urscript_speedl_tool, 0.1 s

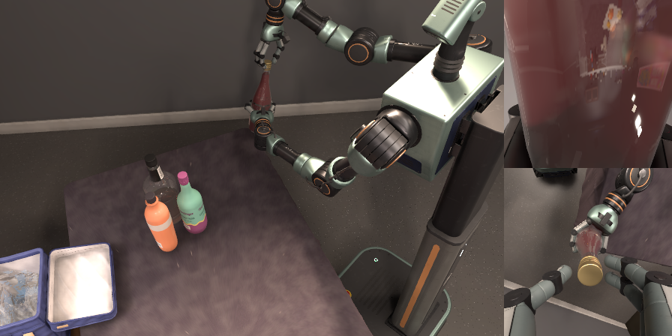R -4 911 1340, -18 98 -11, -75 -21 -63, 39, tips 0 -29 145, 12 27 146, -12 28 146. L -43 1109 1361, -4 10 99, -98 -18 -2, 24, tips 0 25 143, 12 -16 143, -12 -16 143. Camera 1235, -5 74 67, 100 7 0

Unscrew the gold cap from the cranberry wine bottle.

speedl(in_tool([0.004, 0.001, -0.003, 0.00, 0.04, 1.99]), a=5) # right
rq_move(175) # right
set_thumb([0.000, 0.000, 0.000]) # right
set_index([0.000, 0.000, 0.000]) # right
set_middle([0.000, 0.000, 0.000]) # right
speedl(in_tool([0.000, 0.000, 0.000, 0.00, 0.00, 0.00]), a=5) # left
rq_move(237) # left
set_thumb([0.000, 0.000, 0.000]) # left
set_index([0.000, 0.000, 0.000]) # left
set_middle([0.000, 0.000, 0.000]) # left
